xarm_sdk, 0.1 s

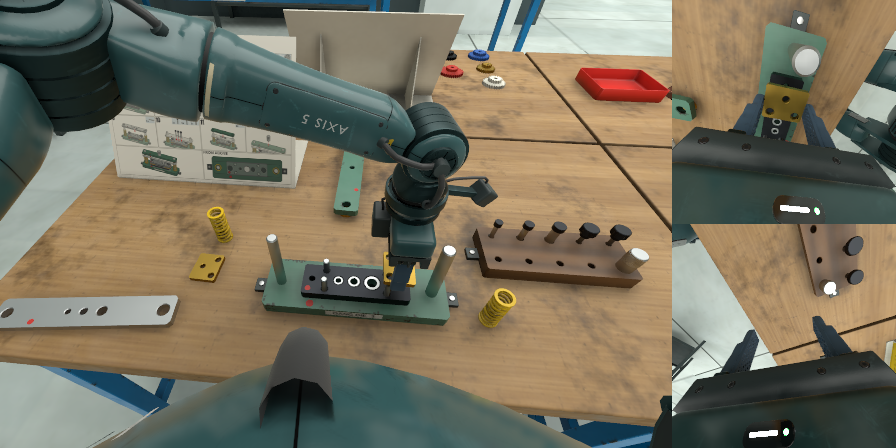R 270 -500 1042, 0 -1 -100, 95 -32 0, 76. L 364 -120 942, 0 0 -100, -98 18 0, 54. Base. Head -5 48. Camera 108 -7 1326, 67 -6 -74, -9 -100 0
right.set_servo_cartesian([270.0, -500.2, 1041.9, -179.9, 0.4, 71.1])
right.set_gripper_position(590)
left.set_servo_cartesian([364.3, -120.5, 942.1, -180.0, -0.1, -100.4])
left.set_gripper_position(414)
base.move(0.0, 0.0, 0.0)
head.move(-5.0, 47.9)

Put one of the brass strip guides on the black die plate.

right.set_servo_cartesian([269.9, -500.2, 1041.9, -179.9, 0.4, 71.1])
left.set_servo_cartesian([363.8, -120.3, 941.0, -179.9, -0.1, -100.4])
left.set_gripper_position(337)
base.move(-0.1, 0.2, 0.0)
